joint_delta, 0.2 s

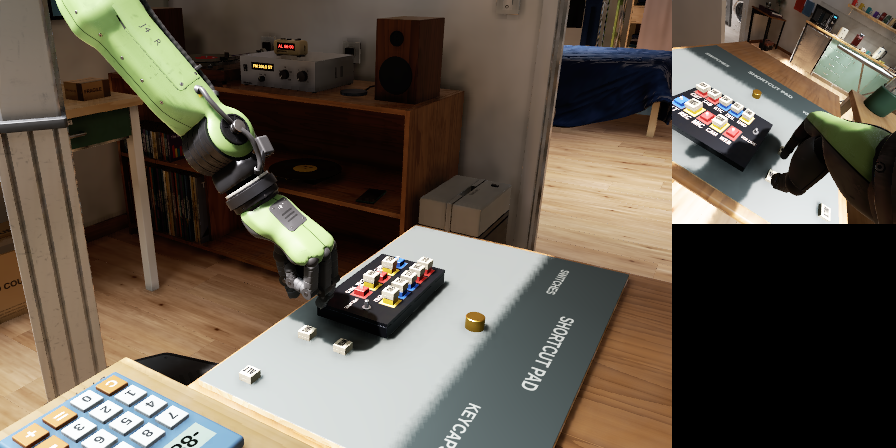R joints -31 39 61 -10 85, 177 -540 73, 8 12 -99, 56 -82 -6, 14, tips 15 26 124, 15 67 126, 6 43 75, -10 40 66. Torso joints 918. Base. Camera -91 -1170 445, 41 83 -37, 90 -44 0

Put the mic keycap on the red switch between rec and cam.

R563467369609465501t500500500i500501500m500500500r500500500 B500500500
